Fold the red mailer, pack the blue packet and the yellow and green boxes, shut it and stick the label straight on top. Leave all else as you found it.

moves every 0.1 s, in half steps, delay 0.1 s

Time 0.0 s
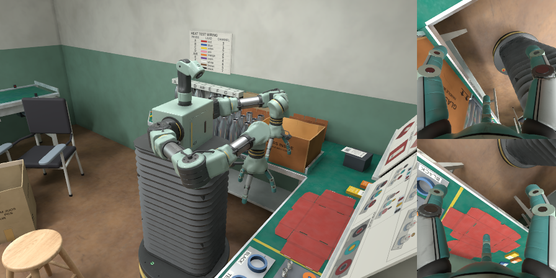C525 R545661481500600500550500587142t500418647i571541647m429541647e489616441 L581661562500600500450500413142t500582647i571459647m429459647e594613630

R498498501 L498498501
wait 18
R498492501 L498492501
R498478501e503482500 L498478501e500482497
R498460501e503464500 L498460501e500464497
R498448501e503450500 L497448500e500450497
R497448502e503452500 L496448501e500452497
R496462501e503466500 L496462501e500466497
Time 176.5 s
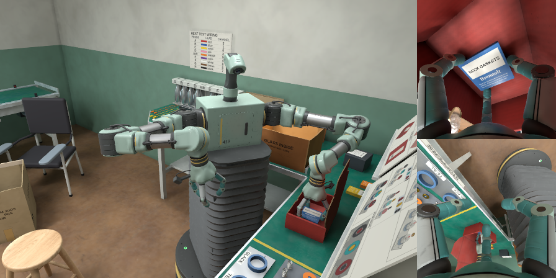C525 R502654458520598504514493599060t500462640i533519639m467519640e422605468 L611697491500600500582500442087t500550647i546475647m453476647e661616536

Lt500504500i503498500m498498500
Lt500507500i505496500m495496500
Lm496496500
Li502498500m499497500
Li500499500
hold
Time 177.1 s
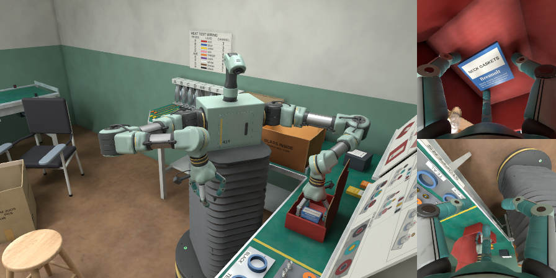C525 R502654458520598504514493599060t500462640i533519639m467519640e422605468 L611697491500600500582500442100t500558647i551471647m449471647e661616536

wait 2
L500474503
L500432503
L502394509500504500500
L505372519499512498500e506422526
L515384547498528497500
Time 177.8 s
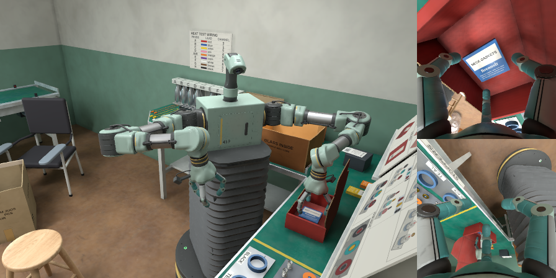C525 R502654458520598504514493599060t500462640i533519639m467519640e422605468 L611687492500600500581500442100t500558647i551471647m449471647e662612537

L531412580496548495500
L551446605497566493500
L568468617497574493500
L582480616498576491500
L591488611499576493500
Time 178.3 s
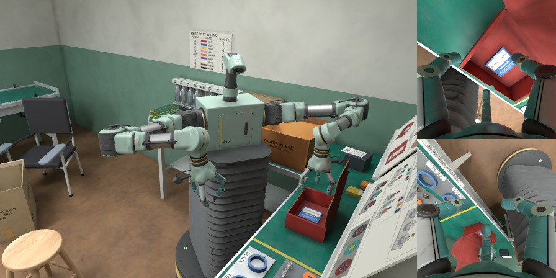C525 R502654458520598504514493599060t500462640i533519639m467519640e422605468 L621672510504600496551494414100t500558647i551471647m449471647e668603562

L598492603499576493500
L603498597501578494500
L610502589502578496500
L616506579505578496500
L625508564506576498500
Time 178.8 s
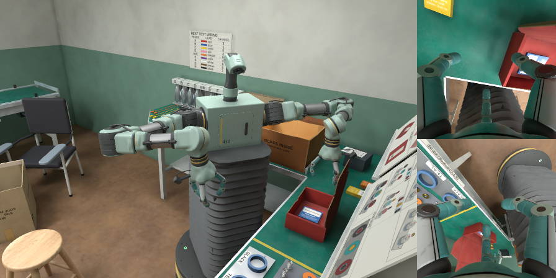C525 R502654458520598504514493599060t500462640i533519639m467519640e422605468 L642672529504600493501493400100t500558647i551471647m449471647e668616597

L633508548507574497500
L639508530507572499500
L641508516507570499500
L642508505508568501500
L642508499508566501500
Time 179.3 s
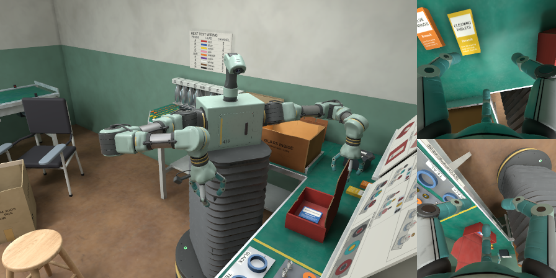C525 R502654458520598504514493599060t500462640i533519639m467519640e422605468 L666674535501600496459497409100t500558647i551471647m449471647e664621607

L620506496507556499500
L577502497504536499500
hold
hold
L501496502
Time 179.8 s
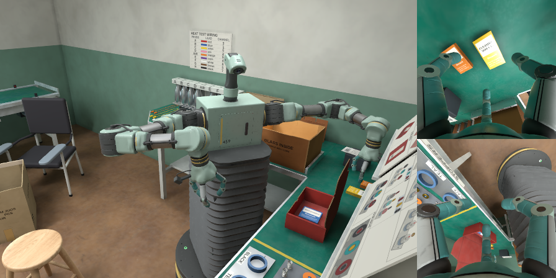C525 R503654458520598504514493599060t500462640i533519639m467519640e422605468 L684676535499600500434500424100t500558647i551471647m449471647e666618603

hold
hold
L500536500500502500500
L500574500
L498596501
L498594501500502500500
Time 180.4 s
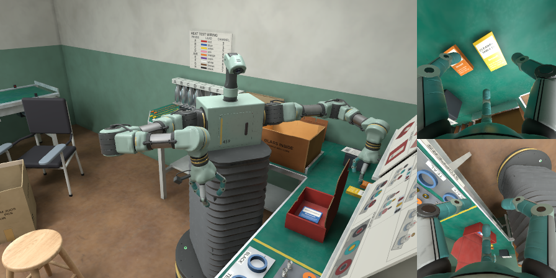C525 R502654458520598504514493599060t500462640i533519639m467519640e422605468 L685680535500600500434500425100t500558647i551471647m449471647e666618603

L498584501
L500572503
L497548502
L497524502
hold
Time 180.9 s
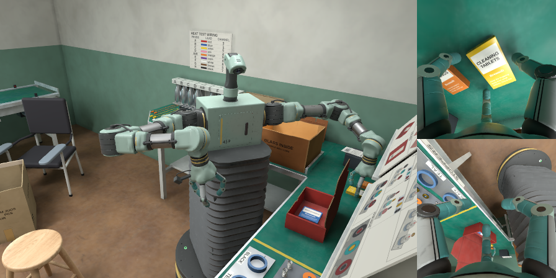C525 R503654458520598504514493599060t500462640i533519639m467519640e422605468 L685697535500600501433500426100t500558647i551471647m449471647e667618600

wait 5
L497498500
hold
hold
hold
Lt500496500i496502500m504502500
Lt500495500i496503500
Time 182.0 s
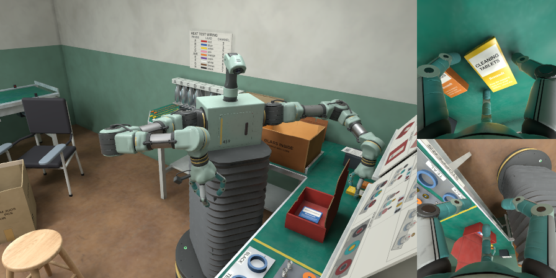C525 R502654458520598504514493599060t500462640i533519639m467519640e422605468 L685698534500600500433500426100t500558647i551470647m450471647e667618600

Li496503500m504503500
Li496503500m504503500
Lt500499500i495503500m504503500
Lt500499500i495503500m504502500
Lt500497500i495503500m505502500
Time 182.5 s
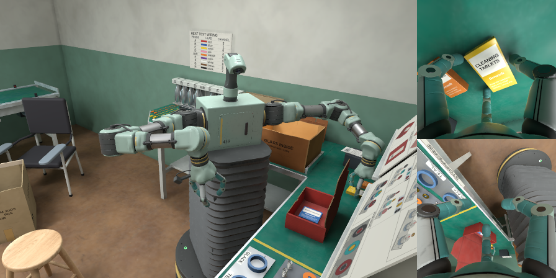C525 R502654458520598504514493599060t500462640i533519639m467519640e422605468 L684698534500600500433500426089t500553647i546473646m455474647e667618600

Lt500497500i495503500m505502500
Lt500495500i495503500m504503500
Lt500495500i496503500m504503500
Lt500495500i496503500m504503500
Lt500495500i496502500m504502500
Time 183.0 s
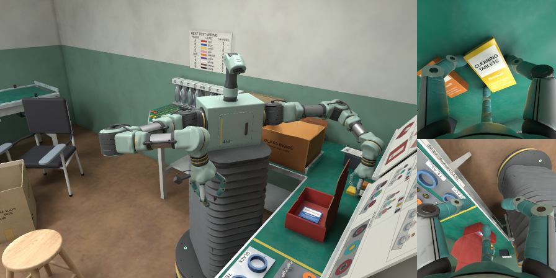C525 R502654458520598504514493599060t500462640i533519639m467519640e422605468 L684698534500600500433500426077t500547647i541477646m460477646e667618600

Lt500501500i496502500m504502500
Lt500501500i496502500m500500501
Li496503500m499500500
Li496503500m499500500
Li496503500
hold
Li496503500
L497498502i496503500
Lt500496499m504502499
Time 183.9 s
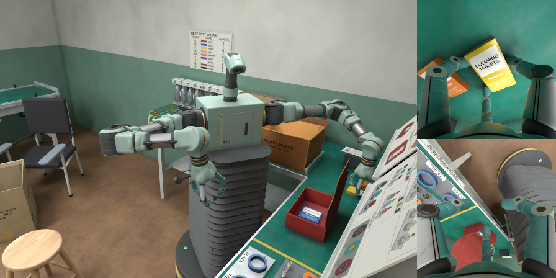C525 R502654458520598504514493599060t500462640i533519639m467519640e422605468 L685698534500600500433500426073t500548647i536479647m462478647e667618600

Lt500492499i491505498m510506498
Lt500487498i486508496m515509497
Li487509496m511508497
Lt500484498i490510497m509509498
Li496510499m504509499
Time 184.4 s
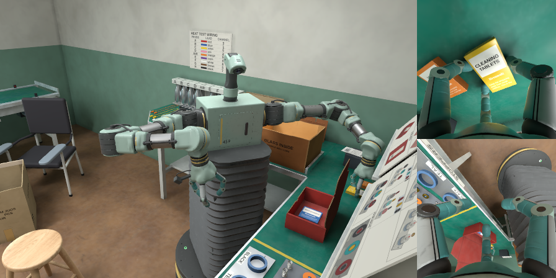C525 R503654458520598504514493599060t500462640i533519639m467519640e422605468 L684698535500600500433500426059t500546646i526481645m472480645e667618600

Lt500486498m502509499
Li498511498
hold
Li498512498m502510499
hold
L497492500i499512498m501510498
L493468501500498500500
L483440501499492498500i500512498m499510498
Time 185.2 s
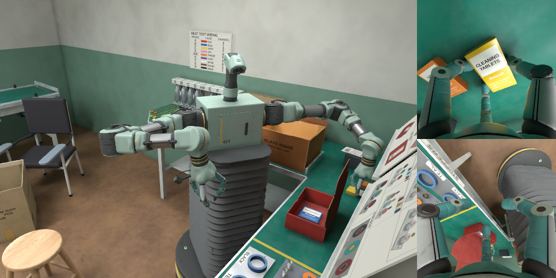C525 R503654458520598504514493599060t500462640i533519639m467519640e422605468 L684698535500600500433500426059t500547647i527482645m472481645e667618600

L447426501497476500500
L407430502496458498500
L376440505496444498500
L360444501496436498500
L357448494494432499500
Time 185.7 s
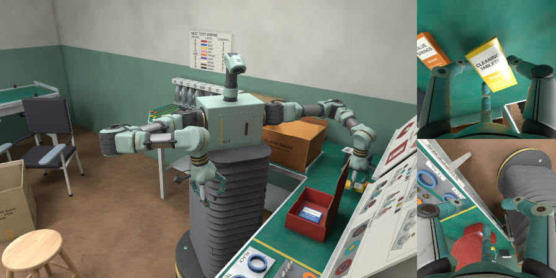C525 R502654458520598504514493599060t500462640i533519639m467519640e422605468 L668685534501600498455499411059t500548647i527483645m472482645e665619606

L358448486494430499500
L358452473496426501500
L362452459496424501500
Re500500500 L367458445497422502500e527446374
L373462430498420504500
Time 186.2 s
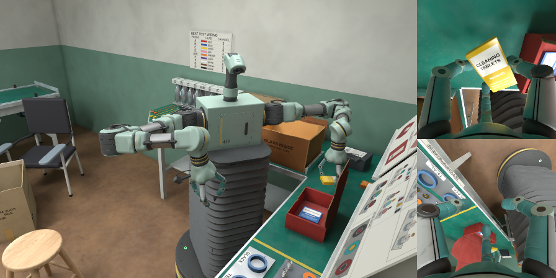C525 R502654458520598504514493599060t500462640i533519639m467519640e422605468 L640676528503600495503495400059t500548647i527483645m472482645e668615594

L381470418498418504500
L388480405501416504500
L395490394502416506500
L402498387503416507500
L407506380502416509500
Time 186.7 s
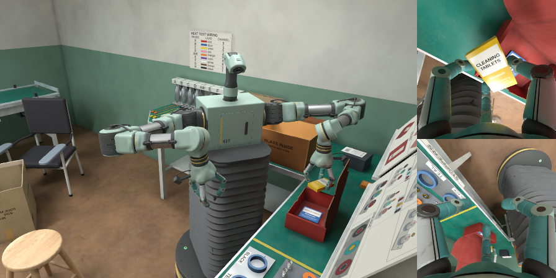C525 R502654458520598504514493599060t500462640i533519639m467519640e422604468 L621672511503600498550496414059t500548647i527483645m472482645e669605565

L415512387503420507500e449504343
L437510417501442504500e462508392
L463506453e477504439
L485500484498486501500
hold
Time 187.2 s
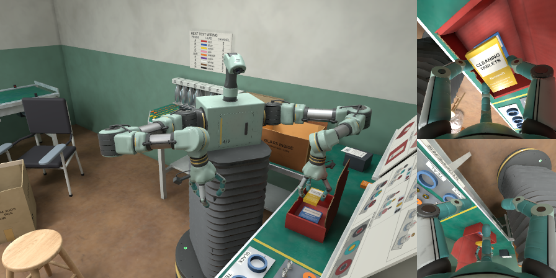C525 R502654457520598504514493599060t500462640i533519639m467519640e422605468 L608674494500600501581500442059t500548647i527483645m472482645e662605538

hold
Lt500484497m498509499
hold
hold
L501496502
L502496503
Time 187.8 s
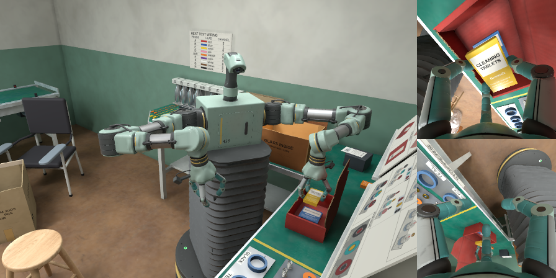C525 R502654458520598504514493599060t500462640i533519639m467519640e422604468 L607674493500600500582500443060t500548647i527483645m472483645e661605537

hold
hold
hold
hold
L500530503
L500562503
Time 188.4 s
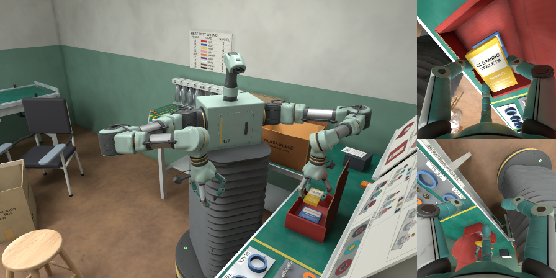C525 R502654458520598504514493599060t500462640i533519639m467519640e422604468 L608674493500600500582500443060t500548647i527483645m472483645e661605538

L500588503
L501594502
L500582503
L500566503
L500540503
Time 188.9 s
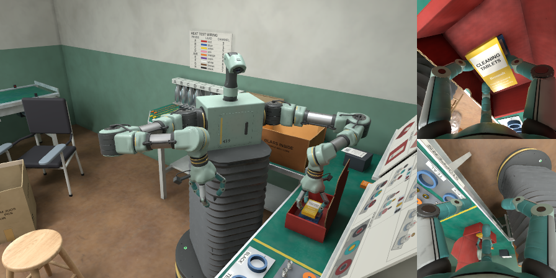C525 R502654458520598504514493599060t500462640i533519639m467519640e422604468 L608690493500600500582500443060t500548647i527483645m472483645e661614536

hold
hold
hold
hold
R510478513497478505500t500502498i496498495m504498495 Lt500487498i499507499m499506500
R519458523493456511500t500505494i495498494m509495493 Lt500496500i500503500m500502500
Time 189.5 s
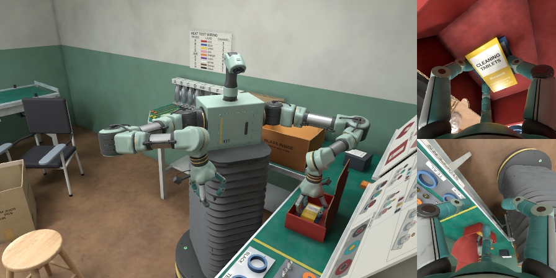C525 R502654458520598504514493599060t500462640i533519639m467519640e422604468 L608694494500600500582500443060t500548647i527483645m472483645e661617536

R529442533490436513500t500505494i496498494m504498494 Lt500501500i501500500m499500500
R533436538490428516500i496498497m503498497 L500492503t500502500i502499500m498499500
R534434539490426516500i496497499m502499499 L498458501t500503500i504499500m496499500
R531434539490426516500t500501499i497498500 L498418501500502500500t500503500i505498500m496498500
R531434539490426516500t500502499m502499500 L496384501500508500500t500504500i512494501m489495501e498426504
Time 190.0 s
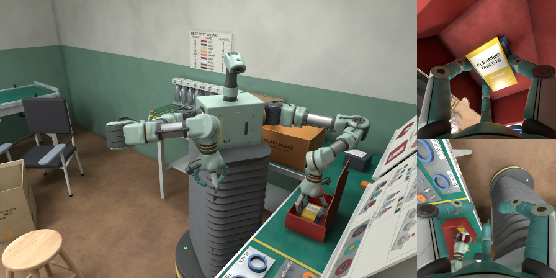C525 R507645463510599504476499597046t500467634i526515633m474515633e431595464 L608693494500600500582500443065t500552647i529481645m470481645e661617536

R528438539490430516500t500503499 L490370503500520500500t500501500i511495501m490495501e494416502
R520454528493448511500t500504500 L477368506500540500500t500498500i509496501m492496501
R511472517t500501500i496498498m504498498 L465370507500560500500t500495499
Ri499500500m501500500 L458374508500574500500t500495500m498499500
Rt500501500m499500500 L455374508500580500500t500497500
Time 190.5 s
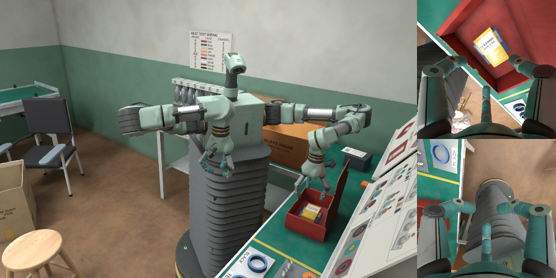C525 R512634469500600500439500579040t500471633i524514632m476514632e442583463 L605670494500600500571500429082t500552647i541476647m459476647e660601537

Ri502501501m498501501 L453374509502582499500
L453372509502584499500
R500498503 L455372511502584499500
L456380509500580500500
L468412508501558502500
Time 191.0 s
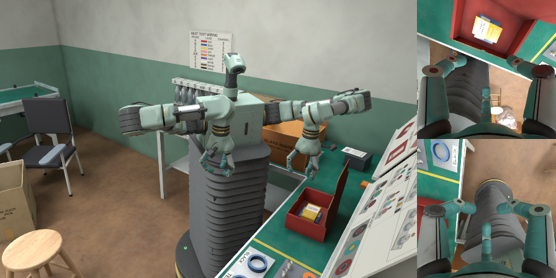C525 R512634469500600500438500578040t500472633i524514633m476514633e442583462 L597645495500600500523500403081t500549647i542475647m458475646e655585534

hold
R500498503498500501500 L493480503
L498492501500504500500
hold
hold
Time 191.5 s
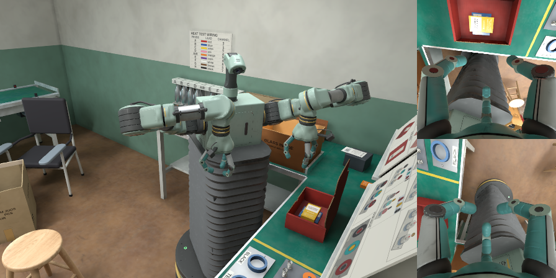C525 R512634469500600500438500578040t500472633i524514633m476514633e442583462 L593634496500600500497500400081t500549647i542475647m458475646e651578534

hold
B495499505
B487497515
B478493527
B469490538
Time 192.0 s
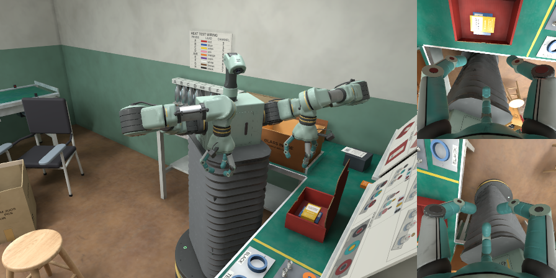C525 R513635470500600500437500577040t500472633i524514633m476514633e443583463 L593634498500600501499501400081t500549647i542475647m458475646e650578538

B460488548
B452485557
B446482565
B441480572
B437479577
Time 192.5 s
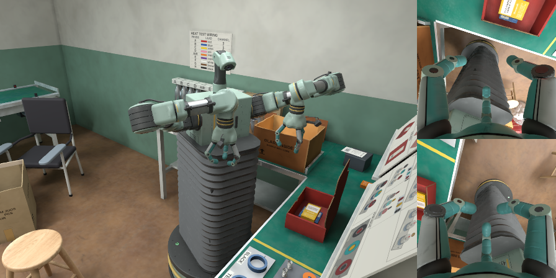C525 R516634488500600500424500565040t500472633i524514633m476514633e449583468 L590634530500600500517500401081t500549647i542475647m458475646e640578579

B434478581
L496498501 B432477583
B432477583
B433477581
B436478578
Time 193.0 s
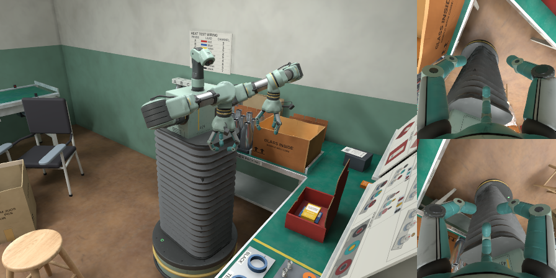C525 R515634520500600500407500537040t500472633i524514633m476514633e459583480 L572634583500600500547500412081t500549647i542475647m458475646e600578650

B440479573
B445482567
B451484559
B459487550
B467490541
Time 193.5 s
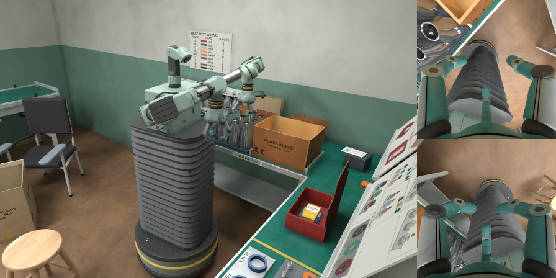C525 R508634540500600500401500516040t500472633i524514633m476514633e462583488 L549634614500600500566500425081t500549647i542475647m458475646e567578682

B475493530
B484496518
B493499508
B495503508
B489507516
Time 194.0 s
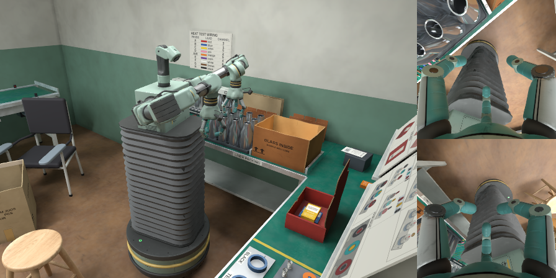C525 R504634548500600500400500506040t500472633i524514633m476514633e463583492 L538634626500600500573500431081t500549647i542475647m458475646e548578695

R497496505 B480513527
B471518538
B463523549
B456526558
B450529566
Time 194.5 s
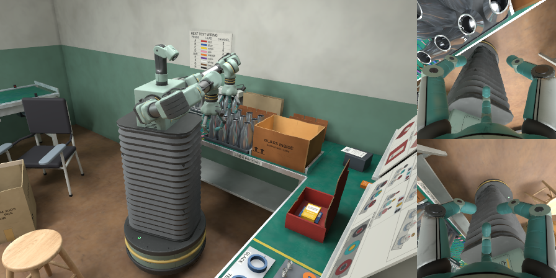C525 R504634567500600500400500495040t500472633i524514633m476514633e469583507 L529634648500600500580500440081t500549647i542475647m458475646e532578719

B446531572
B442533577
B439535580
B437536582
B437536583
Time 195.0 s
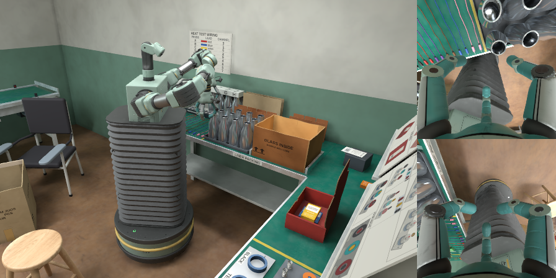C525 R496634611500600500405500469040t500472633i524514633m476514633e477583544 L499634696500600500593500462081t500549647i542475647m458475646e483578764

B438535581
B441533577
B445531572
B451529566
B457526558
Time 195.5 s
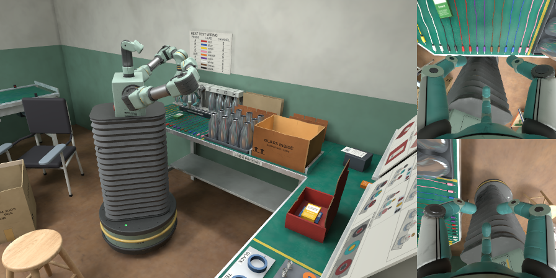C525 R472634655500600499417500444040t500472633i524514633m476514633e474583584 L451634737500600500599500490081t500549647i542475647m458475646e418578798

B463522549
B470518540
B479513529
B488508517
hold
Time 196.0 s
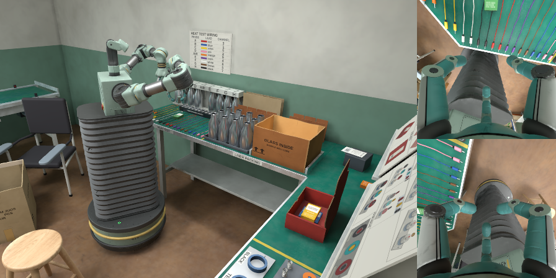C525 R453634677501600500428500430040t500472633i524514633m476514633e467583609 L418634755500600500600500507081t500549647i542475647m458475646e374578809

hold
hold
hold
hold
hold
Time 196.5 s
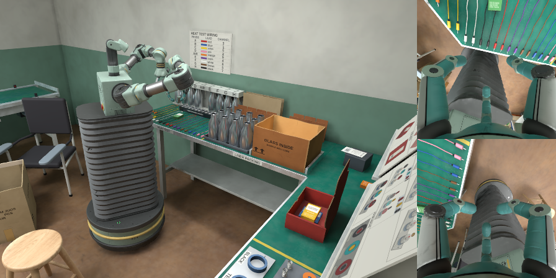C525 R454634677500600500429500430040t500472633i524514633m476514633e467583609 L419634755500600500600500508081t500549647i542475647m458475646e373578809

hold
hold
L517532525500512500500t500502500i502499500m498499500
L532564553500526500500t500508500i507496500m493496500
L546594576500536500500
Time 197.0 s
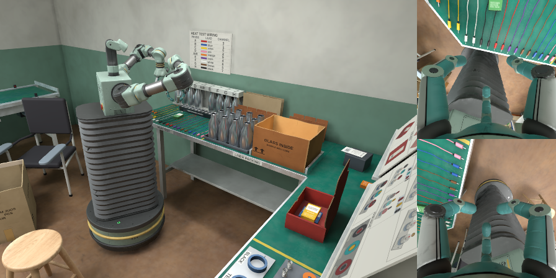C525 R453634677500600500429500430040t500472633i524514633m476514633e467583609 L419636756500600500600500505083t500550647i543475647m457475646e373580810

L550604588500540500500
L551608590500542500500
L553608588502542499500
L553608588502542499500
L553606588502542499500
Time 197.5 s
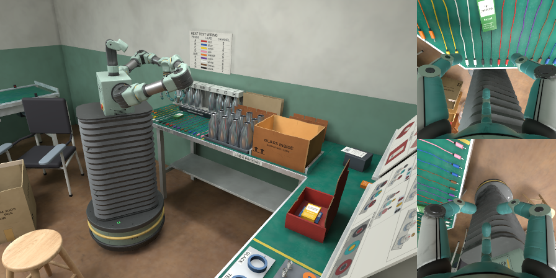C525 R453634678500600500429500430040t500472633i524514633m476514633e467583609 L429657773499600500598501478097t500557647i548472647m451472646e373593815

L553606588500542497500
L550602585500540497500
L536574561502528499500
L519542533502516499500
hold
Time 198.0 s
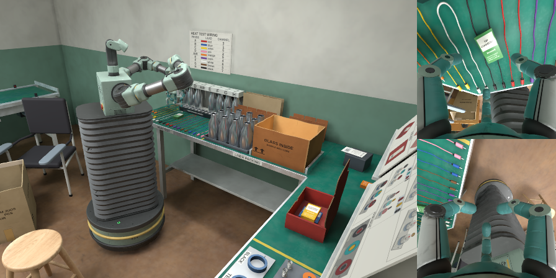C525 R453634678500600500429500430040t500472633i524514633m476514633e467583609 L439676789499600500589500454097t500557647i548472647m451472646e376602816

hold
hold
hold
L501532502t500496500i497502500m503502500
L504564502i496503500m505503500
